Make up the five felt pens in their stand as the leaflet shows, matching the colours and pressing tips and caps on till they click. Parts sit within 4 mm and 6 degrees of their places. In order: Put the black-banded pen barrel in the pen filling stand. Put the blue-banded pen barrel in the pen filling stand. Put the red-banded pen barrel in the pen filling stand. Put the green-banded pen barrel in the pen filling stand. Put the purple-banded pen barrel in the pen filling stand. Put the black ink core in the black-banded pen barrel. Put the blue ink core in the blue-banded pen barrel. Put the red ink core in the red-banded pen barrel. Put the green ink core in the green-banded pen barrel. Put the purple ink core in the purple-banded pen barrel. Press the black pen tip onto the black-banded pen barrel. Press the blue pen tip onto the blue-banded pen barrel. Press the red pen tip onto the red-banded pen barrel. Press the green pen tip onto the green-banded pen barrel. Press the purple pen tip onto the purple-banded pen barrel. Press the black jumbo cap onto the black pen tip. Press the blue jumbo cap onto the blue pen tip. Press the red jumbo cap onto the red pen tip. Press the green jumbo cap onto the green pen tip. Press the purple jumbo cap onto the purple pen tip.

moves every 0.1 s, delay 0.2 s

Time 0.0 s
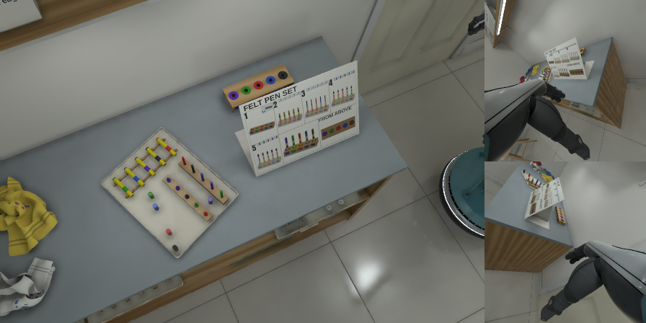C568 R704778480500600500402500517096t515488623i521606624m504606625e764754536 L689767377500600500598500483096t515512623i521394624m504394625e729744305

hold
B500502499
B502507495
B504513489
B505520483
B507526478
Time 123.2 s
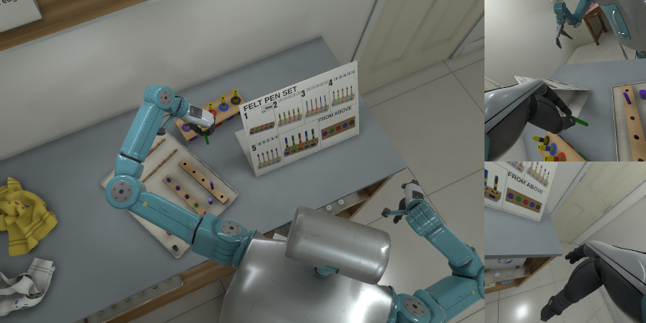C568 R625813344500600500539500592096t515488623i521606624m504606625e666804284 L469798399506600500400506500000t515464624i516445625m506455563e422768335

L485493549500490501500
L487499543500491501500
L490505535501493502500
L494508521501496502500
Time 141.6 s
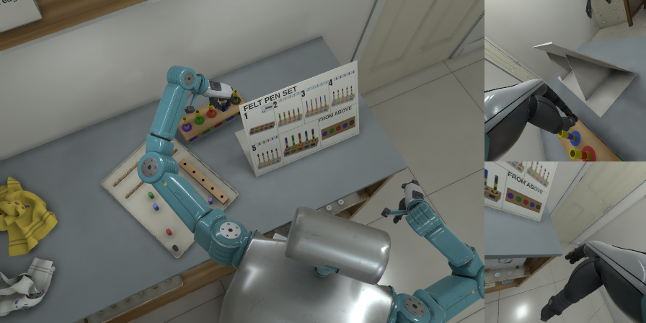C568 R625813344500600500539500592096t515488623i521606624m504606625e666804285 L485807428505600501404505474000t515464624i516444626m507455563e441783360

L515505533502496501500
L507507521
L503508510501499501500
L499506503
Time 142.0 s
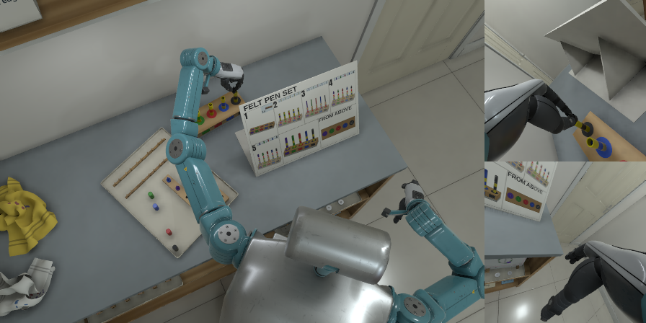C568 R625813344500600500539500592096t515488623i521606624m504606625e666804285 L493808446506600501406506468000t515464624i516444626m507455563e461779373

L499503501501499501500
hold
L500500500501500500500
Lt503488497m500500499
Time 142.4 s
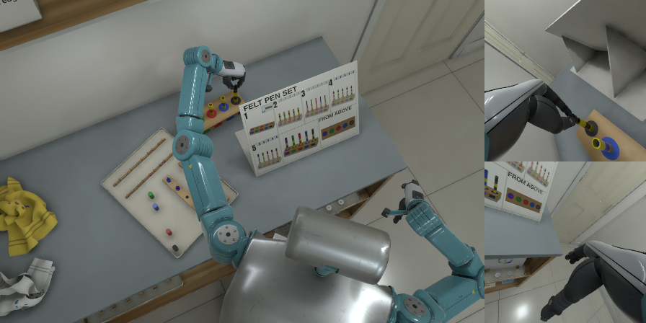C568 R625813344500600500539500592096t515488623i521606624m504606625e666804285 L493811448505600501406505467000t515464624i516444626m507455563e463779374

hold
hold
hold
hold
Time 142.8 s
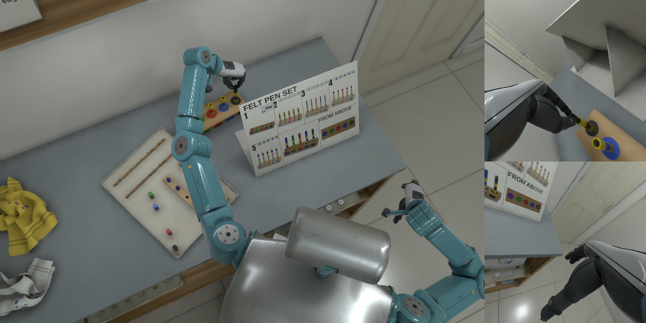C568 R625813344500600500539500592096t515488623i521606624m504606625e666804285 L494811448505600502406505467000t515464625i516444626m507455563e463780374

L499500500500500499500
L499501500
L499503500499500499500
L500505500
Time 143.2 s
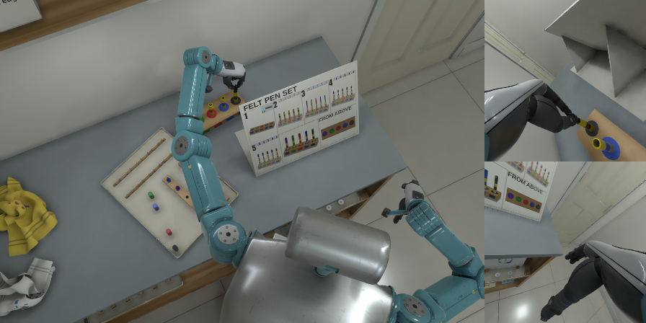C568 R625813344500600500539500592096t515488623i521606624m504606625e666804285 L493811448505600502406506467000t515464625i516444626m507455563e463780374

L500506500
L500506500
L500506500
L500506500
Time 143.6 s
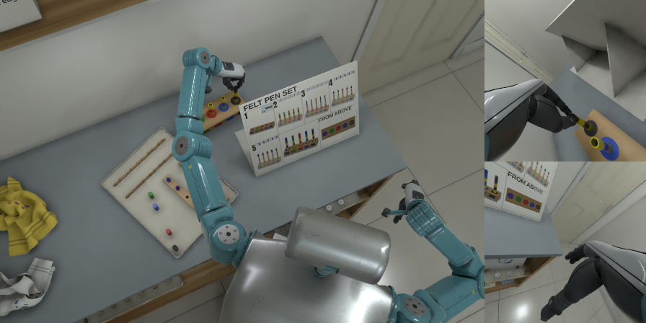C568 R625813344500600500539500592096t515488623i521606624m504606625e666804285 L493812448506600501406506467000t515464625i516444626m507455563e463780374

hold
hold
L499506500
L499508500
L499510500
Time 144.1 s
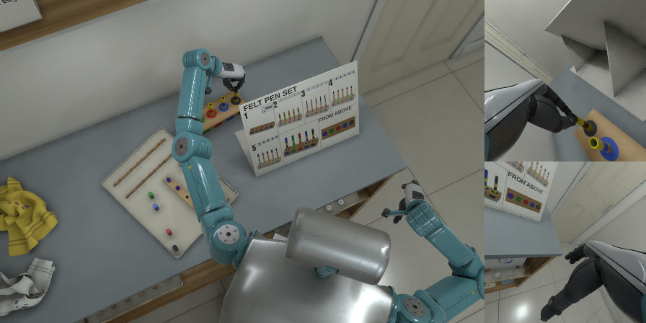C568 R625813343500600500539500592096t515488623i521606624m504606625e666804285 L493813448506600502406507467000t515464625i516444626m507455563e463781374

L499512500
hold
hold
hold
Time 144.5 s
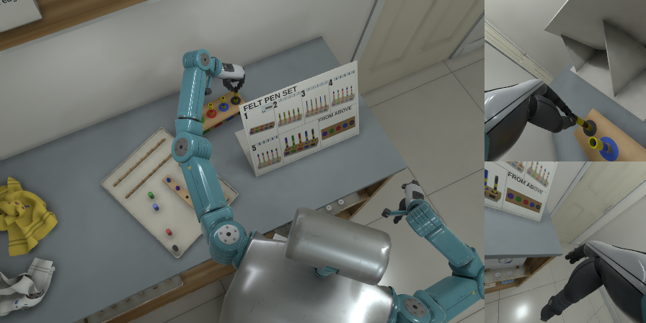C568 R625813343500600500539500592096t515488623i521606624m504606625e666804285 L493814448507600502406507467000t515464625i516444626m507455563e463781374

L499506501t501493498i501506498
L499504501t500499500i500501500
L500502500t500501500i500499500
L500501500t500502500i500499500
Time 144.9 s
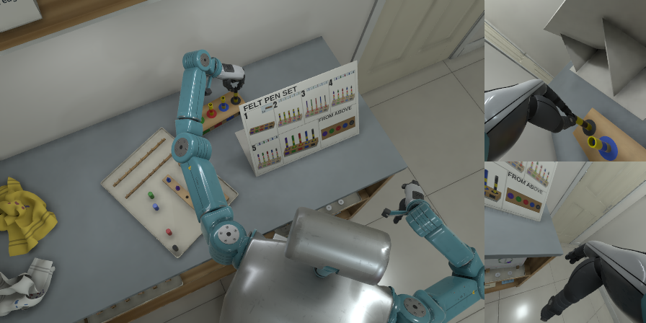C568 R625813343500600500539500592096t515488623i521606624m504606625e666804285 L493814448507600502406507466000t515464625i516444626m507455563e463781374

L500501500t500502500i500498500
Lt501503500i500497500
Lt500506499i499493499m500500502
L499499500i499493499m500501507
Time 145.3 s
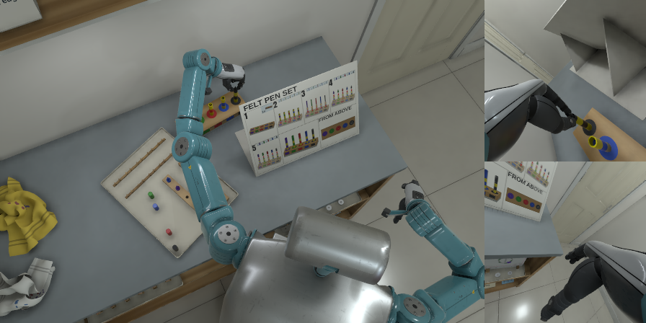C568 R625813344500600500539500592096t515488623i521606624m504606625e666804285 L493814448506600501406506467002t515466625i516442626m507455563e463781374

L499493500t500503500i499496500m500500506
L499485499500499500500t500500501i500499500m500503506
L494477491500497500500t500499500i500501500m500502504e482494493
L486472481500495500500m500501504
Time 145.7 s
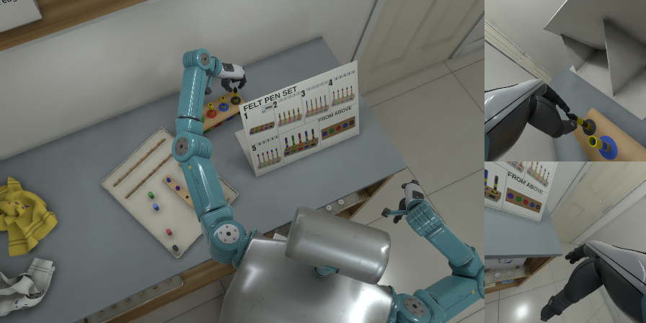C568 R625813344500600500539500592096t515488623i521606624m504606625e666804285 L493813448506600501406506467010t515471624i515435625m507456568e463781374

L476478469500493500500i500501500
L469487461500492500500
L466496456500492500500m499499502
L466501454500493499500
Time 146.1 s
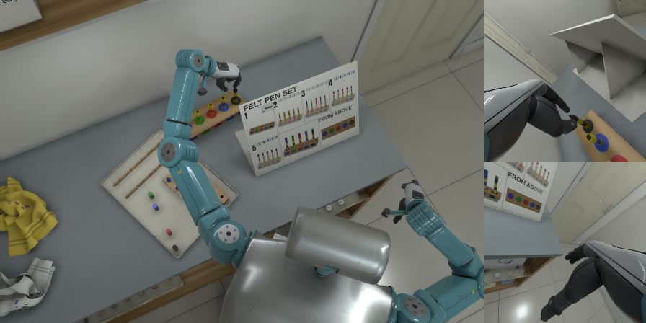C568 R625813344499600500539500592096t515488623i521606624m504606625e666804285 L486803438505600503409506459008t515470624i515436626m507457572e444781363

L466505454499493499500
L466508454499492499500
L467510455499492500500e469454436
L467512455499492500500
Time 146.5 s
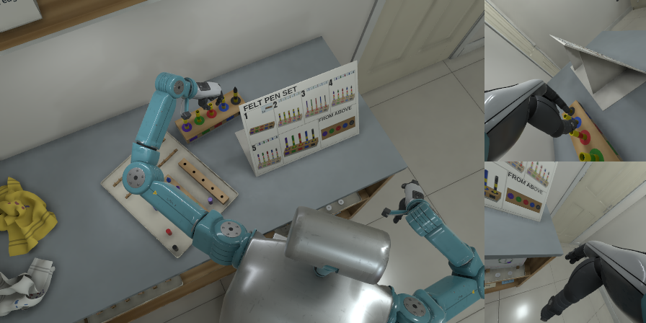C568 R625813344499600500539500592096t515488623i521606624m504606625e666804285 L473803422505600503414506450008t515470624i515436626m506457574e428776346

L466514456499492499500
L466516457499492500500
L466517457500492500500
L467519458500492500500
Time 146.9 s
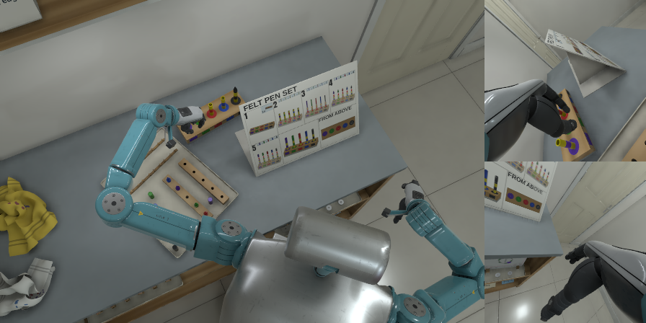C568 R625813344499600500539500592096t515488623i521606624m504606625e666804284 L459808402504600503420506440008t515470624i515436626m506457574e418758320

L468521458500493500500
L470523460499493500500
L474525465499493500500
L478525471499494500500
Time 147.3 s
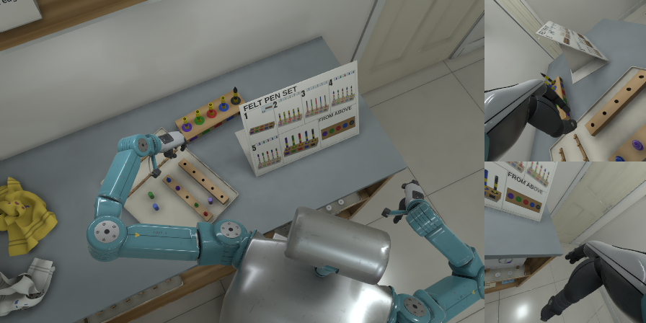C568 R625813344499600500539500592096t515488623i521606624m504606625e666804284 L445816384504600505428506431008t515470624i515436626m506457574e418753299

L486520482499496501500
L494513492500498501500
L498508498
L499504500
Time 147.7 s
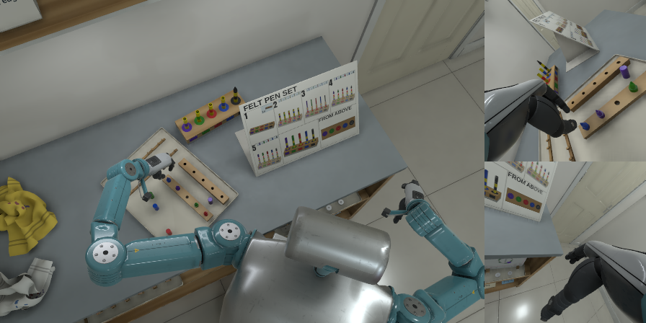C568 R625813343499600500539500592096t515488623i521606624m504606625e666804285 L436826372504600504434506425008t515470624i515436626m506457574e419754287

hold
hold
hold
hold
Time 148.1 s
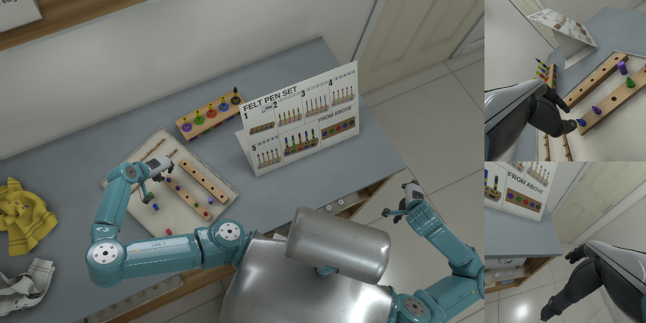C568 R625813344500600500539500592096t515488623i521606624m504606625e666804285 L436828371503600505435505424008t515470624i515436626m506457574e419755287

hold
L501509500
L501518500499499500500
L500521500
L500519500
L500513500
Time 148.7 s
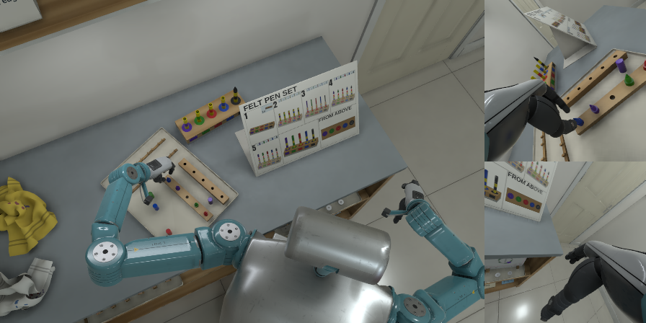C568 R625813344500600500539500592096t515488623i521606624m504606625e666804285 L436832371503600504435505424008t515470624i515436626m506457574e419756288

L500507500
hold
hold
Lt500498500i500503500
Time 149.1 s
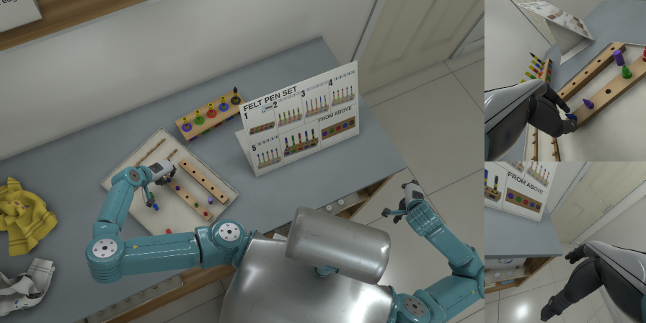C568 R625813344500600500539500592096t515488623i521606624m504606625e666804285 L436838371503600504435505424008t515470624i515436626m506457574e418759290

Lt500496500i500505500
Li500506500
Lt500496500i501506500
Lt500496500i501506500
Lt500501500i500502499
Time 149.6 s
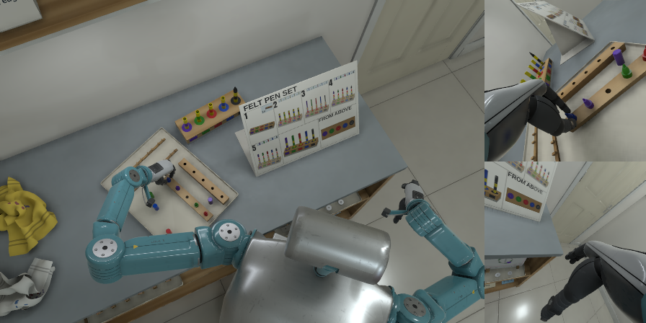C568 R625813344500600500539500592096t515488623i521606624m504606625e666804285 L436838371503600504435505424003t515467624i516441626m506457574e418759290

Lt501497499i501505498m500500499
Lt501494498i501507497m500500497
L500499500i501505498
L500494500t501493498i501506498m500500497
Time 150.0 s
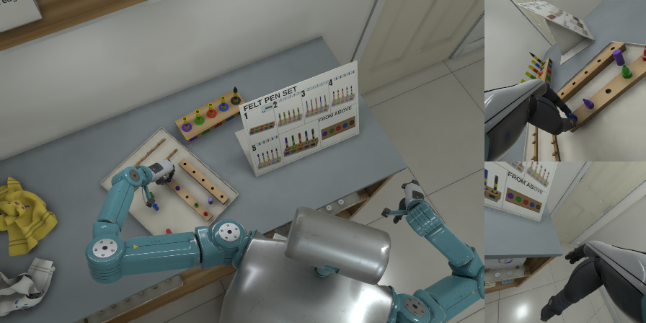C568 R625813344500600500539500592096t515488623i521606624m504606625e666804285 L436838371503600504435505424002t515467624i516444625m506457574e418759290

L501487502m500500497
L506478509500501500500m500500497e502488505
L513472519500502500500t501492498i501507498m500500497
L521471530500502500500
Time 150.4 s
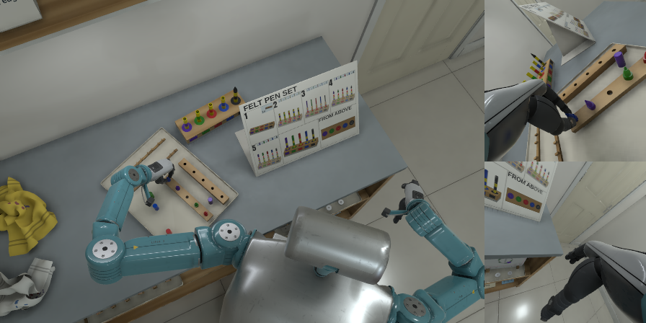C568 R625813344500600500539500592096t515488623i521606624m504606625e666804285 L436835371503600504435505424001t515466624i516444625m506456570e418757289

L526473538500502500500t501490497i501509497m500500497
L528476541500502500500
L529479543500502499500
L529481544501502499500t501490497i502510497m500500497
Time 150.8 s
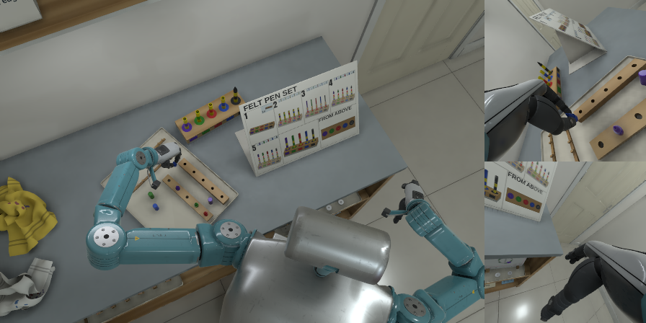C568 R625813344500600500539500592096t515488623i521606624m504606625e666804285 L444823383503600503433504426000t516465624i516444625m506456567e418752299

L530482544501502500500
L530483544500502500500
L530485544500502500500m500499498
L530487545501502500500
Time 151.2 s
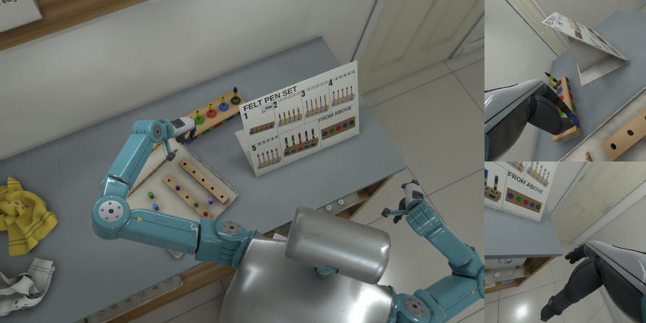C568 R625813344500600500539500592096t515488623i521606624m504606625e666804285 L456814402503600503431505428000t515465624i517445626m506456564e419755317

L531488546501503500500
L530490546
L530493546501502500500
L528498542501502501500
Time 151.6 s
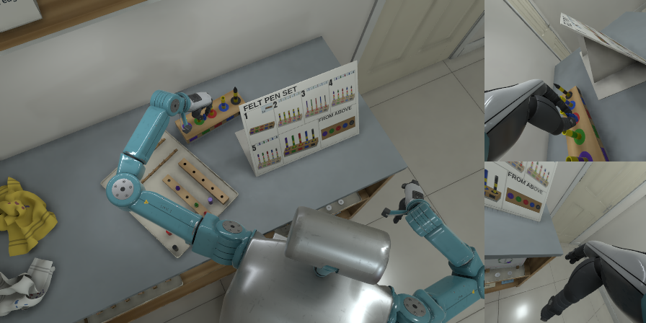C568 R625813344500600500539500592096t515488623i521606624m504606625e666804285 L469809421504600503428504431000t515465624i517445626m506455562e424771339

L525503535501502501500
L516507521
L507508510
L501506503
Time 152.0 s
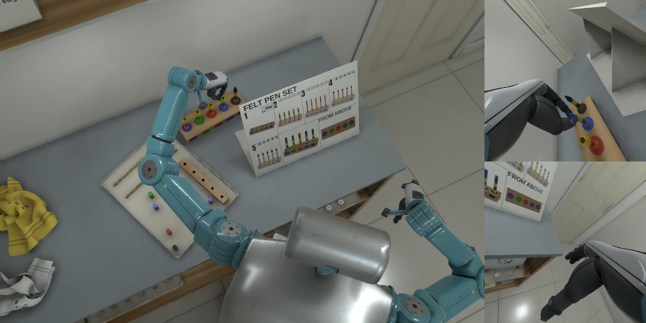C568 R625813344500600500539500592096t515488623i521606624m504606625e666804285 L481808438504600502427504432000t515465624i517445626m506455562e441786359

L500503501
L500501500
hold
hold
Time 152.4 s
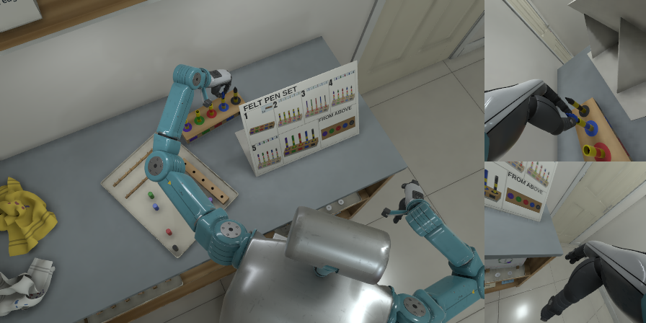C568 R625813344500600500539500592096t515488623i521606624m504606625e666804285 L482811441504600503426505433000t515465624i517445626m506455562e443787361

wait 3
L499501501500501498500
L499503501500501497500
L499505501
L499505500
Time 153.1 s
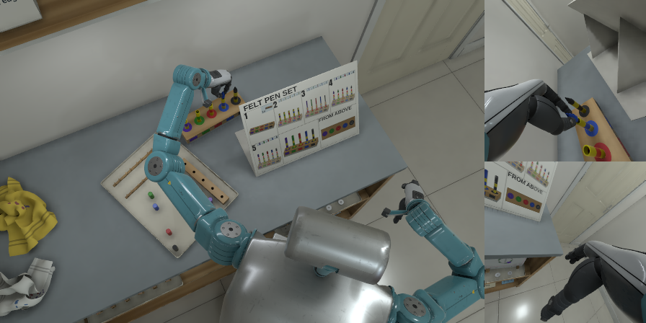C568 R625813344500600500539500592096t515488623i521606624m504606625e666804285 L482811441505600503426505433000t515465624i517445626m506455562e443787361

L500506500
L500506500t502489497
L500506500
hold
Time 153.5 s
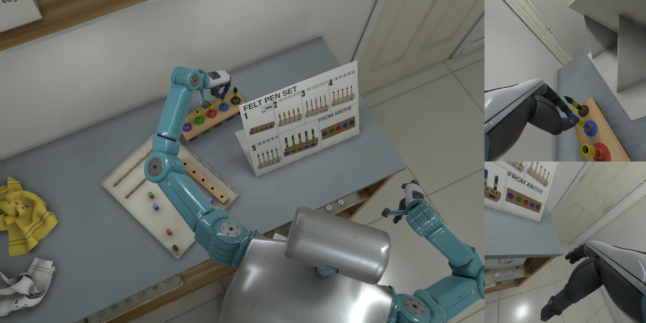C568 R625813343500600500539500592096t515488623i521606624m504606625e666804285 L482813441506600503426507433000t515465624i517445626m506455562e443788360

hold
L500505500
L500507500
L500510500
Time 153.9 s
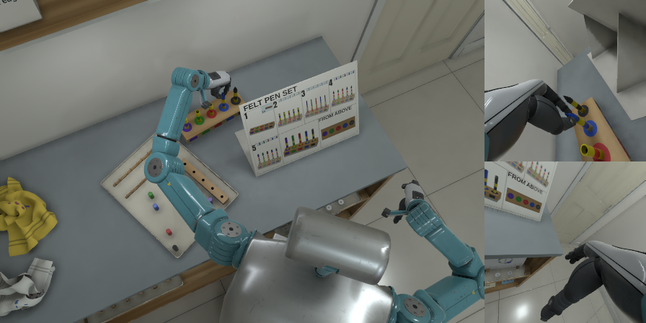C568 R625813343500600500539500592096t515488623i521606624m504606625e666804285 L482813441507600503426507433000t516465624i517445626m506455562e442788360

L500511500
L500512500
Lt502494498i500505498m500500501
Lm500501503
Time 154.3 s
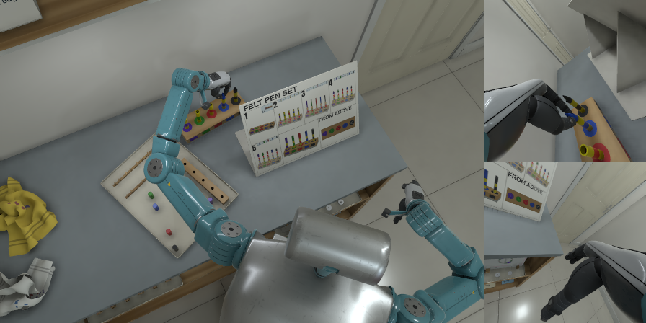C568 R625813343500600500539500592096t515488623i521606624m504606625e666804285 L482814441507600504426508433000t516465624i517445626m506455562e442788360

hold
hold
L499506500t501497499i500503499
L500504500t500499500i500501500m500499499
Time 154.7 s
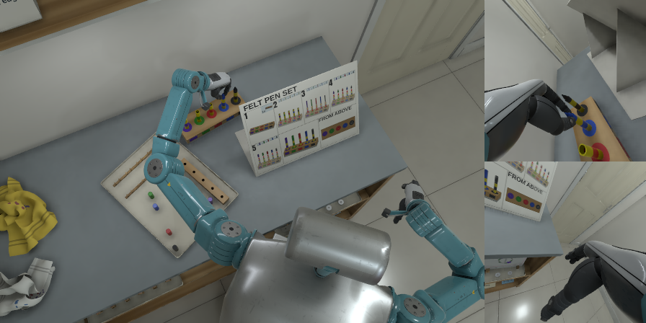C568 R625813343500600500539500592096t515488623i521606624m504606625e666804285 L482814441507600504426508433000t515465624i516444625m506456565e442789360

L500502500t500501500i500499500
L500501500t500502500i500498500
L500501500t500502500i500498500m500500499
Lt500503500i499497500
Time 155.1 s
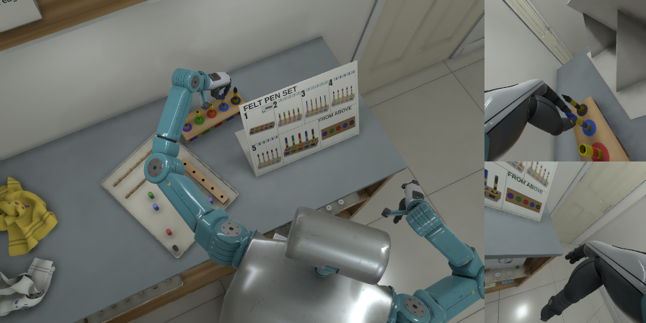C568 R625813344500600500539500592096t515488623i521606624m504606625e666804285 L482814441506600503426507433002t515466624i516443626m506455564e442788360

Lt500504500i499496500
L500500500t501503500
L500494500i500496500m500500502
L500487498500501500500t500499501m500501505
L499481489500504500500t500499501m500501504
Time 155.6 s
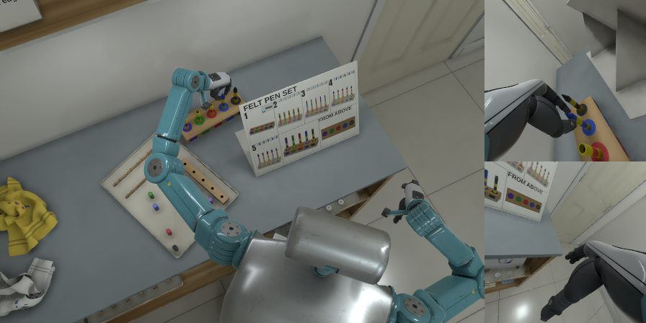C568 R625813344500600500539500592096t515488623i521606624m504606625e666804285 L482814441506600503426506433007t515470624i515439625m506455564e442788360

L497479477500508500500m500503505e485489488
L495483463500511500500m500502504
L493490453500512500500m500501504
L492497448500513500500
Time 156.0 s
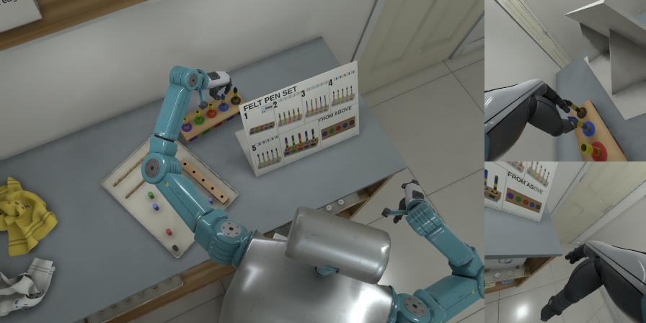C568 R625813344500600500539500592096t515488623i521606624m504606625e666804285 L482807436506600503422507438008t516469625i516436626m506457568e440785358

L493500447500513500500t500501500m500499502
L494503447499513499500
L494505447499513499500m500499502e481447454
L493507447499513499500
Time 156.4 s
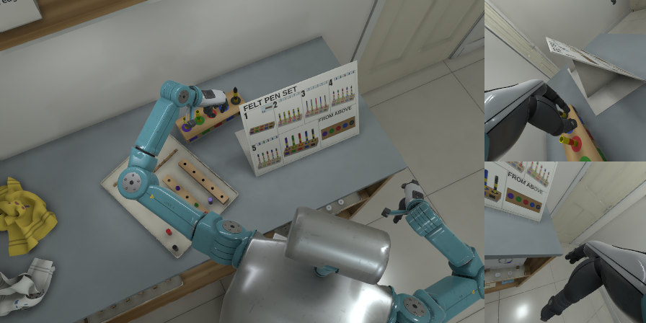C568 R625813344499600500539500592096t515488623i521606624m504606625e666804284 L479805416506600503412506453007t516469625i516436626m506458572e426775342

L492508447500513499500
L493510448500513499500
L493511448500513500500
L493512448499514500500
